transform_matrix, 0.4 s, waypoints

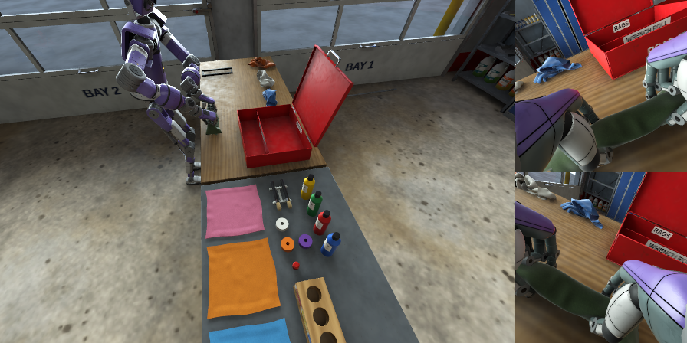R 306 -375 887, 0 22 -98, 100 0 0, 11, tips 17 29 122, 17 65 124, 6 45 62, -10 43 55. L 306 -266 887, 0 -23 -97, -100 0 0, 13, tips 16 -27 123, 16 -65 124, 6 -45 62, -10 -43 55. Base. Camera 408 -1524 1734, 10 64 -76, 98 -18 -2
right matrix: -0.002 1.000 -0.003 0.306 0.976 0.002 0.218 -0.375 0.218 -0.003 -0.976 0.887; gripper: 0.011; thumb: 0.017 0.029 0.122; index: 0.017 0.065 0.124; middle: 0.006 0.045 0.062; ring: -0.010 0.043 0.055
left matrix: -0.002 -1.000 0.000 0.306 -0.974 0.003 -0.226 -0.266 0.226 0.000 -0.974 0.887; gripper: 0.013; thumb: 0.016 -0.027 0.123; index: 0.016 -0.065 0.124; middle: 0.006 -0.045 0.062; ring: -0.010 -0.043 0.055
base: 0.000 0.000 0.000

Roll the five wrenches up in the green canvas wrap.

right matrix: 0.006 1.000 -0.001 0.303 0.976 -0.006 0.218 -0.375 0.218 -0.003 -0.976 0.883; gripper: 0.000; thumb: 0.018 0.039 0.119; index: 0.018 0.055 0.121; middle: 0.006 0.045 0.063
left matrix: -0.002 -1.000 -0.001 0.304 -0.974 0.003 -0.226 -0.266 0.226 0.000 -0.974 0.884; gripper: 0.000; thumb: 0.017 -0.040 0.119; index: 0.018 -0.054 0.121; ring: -0.010 -0.042 0.056
